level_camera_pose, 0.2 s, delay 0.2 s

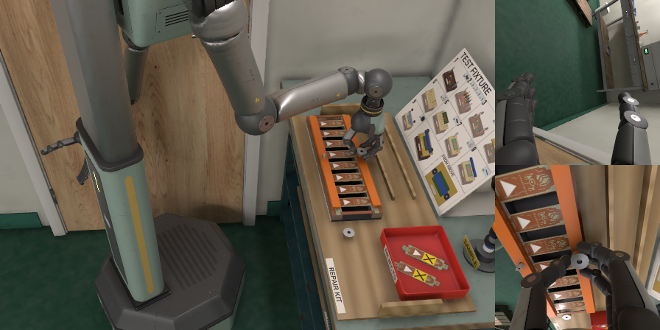R 355 992 1043, 1 100 -1, 100 -1 -2, 22, tips 0 -18 145, 23 8 144, 0 22 147, -23 9 144. L -564 1190 1151, -64 47 -61, -63 -77 7, 126, tips 0 76 145, 23 -74 147, 0 -74 147, -23 -74 147. Base. Camera 1845, 2 71 70, 100 -3 0
R589748511501600499600499498022t500500500i500500500m500500500r500500500 L359797538436547439437423507126t500500500i500500500m500500500r500500500 B500500500

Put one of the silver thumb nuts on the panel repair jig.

R589749511500600499557499418007t500509497m500482495
